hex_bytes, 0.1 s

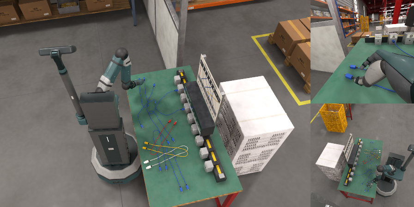R -188 1822 1647, -7 69 72, 100 0 10, 16, tips 15 25 125, 15 69 126, 6 43 74. Base. Camera 1874, -2 80 60, 100 2 0

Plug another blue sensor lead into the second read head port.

8077FC7FE80F7FA7F4D47800800800800800800800800800800800800
